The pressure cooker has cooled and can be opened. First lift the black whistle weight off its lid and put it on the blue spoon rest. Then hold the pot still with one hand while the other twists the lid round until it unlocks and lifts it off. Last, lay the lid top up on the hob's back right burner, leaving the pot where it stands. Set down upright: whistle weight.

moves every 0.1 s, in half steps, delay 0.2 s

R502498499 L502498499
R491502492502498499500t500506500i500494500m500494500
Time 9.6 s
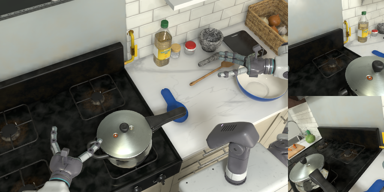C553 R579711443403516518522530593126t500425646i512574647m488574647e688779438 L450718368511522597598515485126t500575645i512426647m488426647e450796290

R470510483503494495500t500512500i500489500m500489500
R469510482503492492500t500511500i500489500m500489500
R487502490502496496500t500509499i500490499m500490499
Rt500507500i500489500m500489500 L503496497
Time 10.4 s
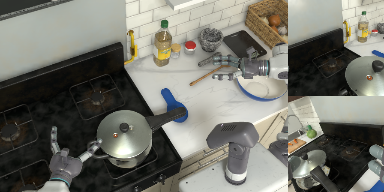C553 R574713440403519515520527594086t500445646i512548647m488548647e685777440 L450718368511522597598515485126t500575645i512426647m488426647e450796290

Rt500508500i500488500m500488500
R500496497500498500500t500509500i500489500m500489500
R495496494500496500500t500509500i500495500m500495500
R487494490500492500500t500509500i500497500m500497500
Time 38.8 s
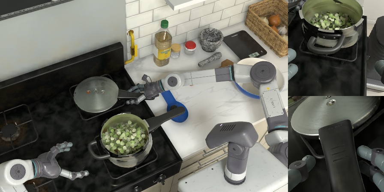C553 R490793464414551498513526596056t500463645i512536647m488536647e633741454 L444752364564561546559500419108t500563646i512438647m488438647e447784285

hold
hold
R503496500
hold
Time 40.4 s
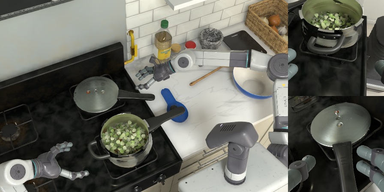C553 R504758465421561498508514599056t500463645i512536647m488536647e643718445 L444752364564561546559500419108t500563646i512438647m488438647e447784285

R521458497505496493500e498476486
R512478498
R506492500502500499500
hold
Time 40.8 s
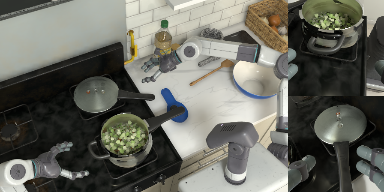C553 R508751464423564498506511599056t500463645i512536647m488536647e645713442 L444752364564561546559500419108t500563646i512438647m488438647e447784285

hold
hold
hold
hold
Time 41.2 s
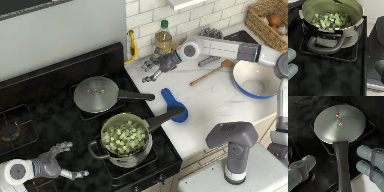C553 R508751465424565498507510599056t500463645i512536647m488536647e645713442 L444752364564561546559500419108t500563646i512438647m488438647e447784285

hold
hold
hold
hold
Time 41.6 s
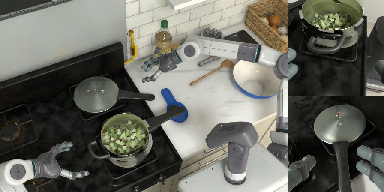C553 R508751465424565498507510599056t500463645i512536647m488536647e645713442 L444752364564561546559500419108t500563646i512438647m488438647e447784285

hold
hold
hold
hold
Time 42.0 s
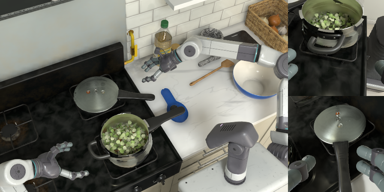C553 R508751465424565498507510599056t500463645i512536647m488536647e645713442 L444752364564561546559500419108t500563646i512438647m488438647e447784285

hold
hold
hold
hold
